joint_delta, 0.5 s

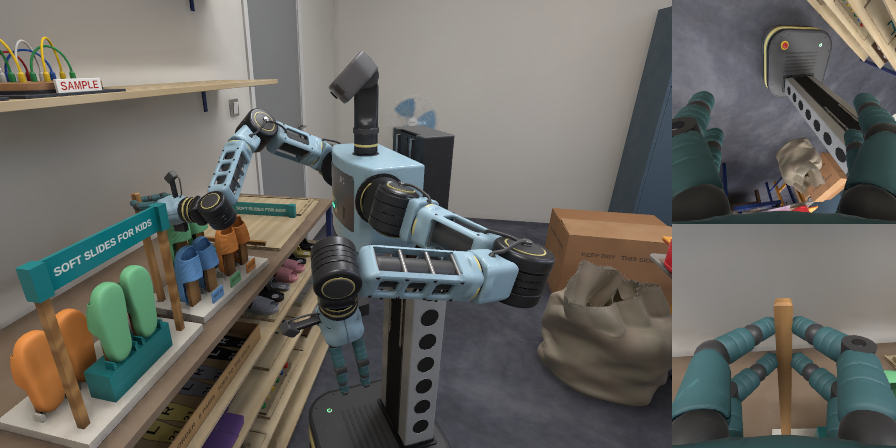R joints 121 -10 -127 81 -126 99 32, 609 -48 283, 81 -58 -8, -58 -82 0, 8, tips 18 -12 131, 19 12 130, -19 13 130, -19 -12 130. L joints 104 118 -95 123 -68 105 -77, 243 414 137, -14 -37 -92, 6 -93 36, 112, tips 19 66 131, 19 -66 131, -19 -66 131, -19 66 131. Torso joints 657. Base. Camera 399 956 594, -25 -90 -37, -96 27 -2

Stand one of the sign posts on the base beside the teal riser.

R505506502514501504504492t501511495i501483492m501482492r501518492 L500501501501500501500500 B500500500
